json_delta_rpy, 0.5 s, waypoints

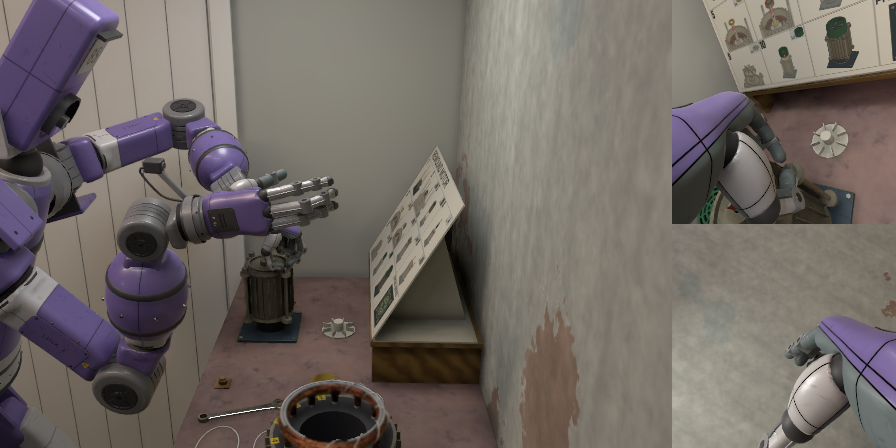R 545 -237 489, 83 53 18, 52 -85 10, 96, tips 15 -12 123, 21 106 124, 4 106 125, -13 107 122. L 515 182 169, 0 -1 -100, -84 -55 0, 5, tips 21 -32 107, 18 -59 109, 7 -45 63, -10 -43 56. Base. Camera 525 -1099 747, 7 93 -35, 100 -8 0

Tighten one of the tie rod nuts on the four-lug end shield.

{"right": {"position": {"x": -0.3, "y": -0.2, "z": -0.3}, "rotation": {"roll": -0.1, "pitch": -0.2, "yaw": 0.0}, "thumb": {"thumb_x": -0.1, "thumb_y": 0.1, "thumb_z": 0.0}}, "left": {"position": {"x": -40.2, "y": 51.5, "z": 30.8}, "rotation": {"roll": 0.4, "pitch": 0.2, "yaw": 5.9}, "grip": 0.11, "thumb": {"thumb_x": -2.1, "thumb_y": 2.7, "thumb_z": 0.1}, "index": {"index_x": -1.0, "index_y": -6.0, "index_z": -1.0}, "middle": {"middle_x": 0.0, "middle_y": 0.8, "middle_z": 10.2}, "ring": {"ring_x": 0.1, "ring_y": 3.2, "ring_z": 8.6}}, "base": {"forward": 0.0, "left": 0.1, "turn_left": 0.0}}
